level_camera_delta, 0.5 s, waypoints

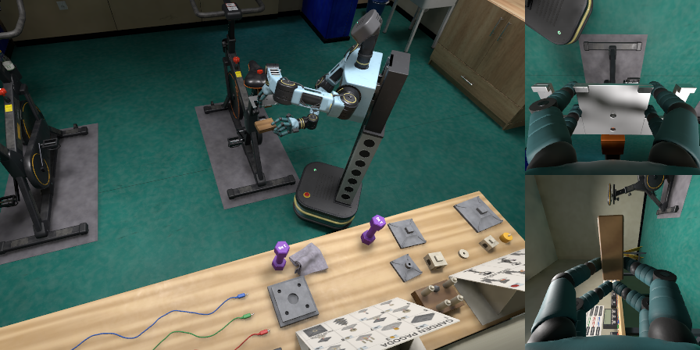R 112 1143 1231, -95 -1 -31, -1 100 1, 19, tips 18 -17 131, 19 18 131, -19 6 127, -19 -6 127. L 83 1135 1442, -3 100 8, -95 0 -30, 90, tips 20 54 131, 19 -52 132, -19 -52 132, -19 55 132. Base. Camera 1206, 3 78 62, 100 -4 0

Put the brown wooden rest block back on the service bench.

R500500500500500500485t501510497i499481492m500495498r500505498 L500514501500500500485t500475501i497540497m497540497r497458498 B500500500
